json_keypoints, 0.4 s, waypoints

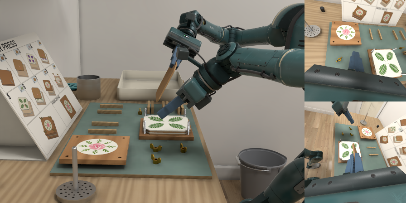R 459 -108 186, 28 76 -58, 90 0 43, 3. L 499 169 117, 72 -19 -67, -25 -97 0, 0. Base. Camera 530 1041 392, 0 -96 -27, -100 0 2
{"right": {"points": [425.2, -199.7, 256.2, 448.5, -108.4, 181.0, 469.2, -108.4, 191.0]}, "left": {"points": [412.7, 192.0, 197.5, 496.0, 159.5, 116.8, 501.0, 178.8, 116.8]}, "base": [0.0, 0.0, 0.000]}

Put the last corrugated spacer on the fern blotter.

{"right": {"points": [378.4, -120.4, 194.3, 434.7, -29.1, 139.7, 446.6, -29.0, 155.7]}, "left": {"points": [412.7, 192.1, 197.4, 496.0, 159.5, 116.8, 501.1, 179.0, 116.7]}, "base": [-0.1, 0.0, 0.000]}
